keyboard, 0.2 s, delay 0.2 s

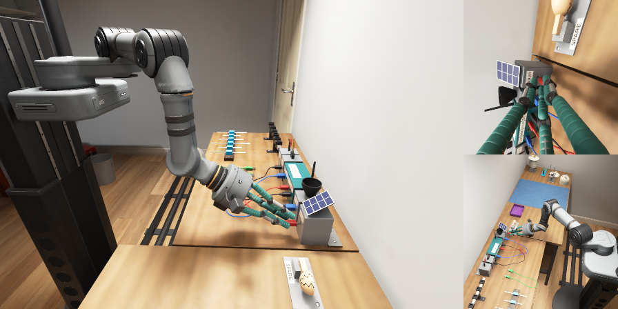R 139 394 448, 84 54 -7, -38 50 -78, 16. Base. Camera 457, 0 42 91, 100 1 0

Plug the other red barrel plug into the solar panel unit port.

> d3 r1 w1 x16
